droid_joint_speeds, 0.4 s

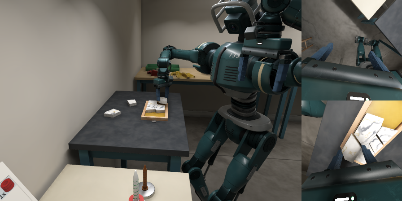R joints 92 77 -98 137 -94 85 133, 303 -274 64, 0 1 -100, 95 30 0, 60. L joints 151 75 -111 119 -57 115 -131, 292 333 308, 0 0 -100, 0 -100 0, 110. Torso joints 402. Base. Camera 784 723 444, -35 -87 -34, -93 37 1

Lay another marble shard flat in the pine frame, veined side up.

[-0.01, 0.00, 0.00, -0.02, -0.01, -0.01, -0.02, 0.49, 0.00, 0.00, 0.00, 0.00, 0.00, 0.00, 0.00, 0.00, 0.000, 0.000, 0.000, 0.000]
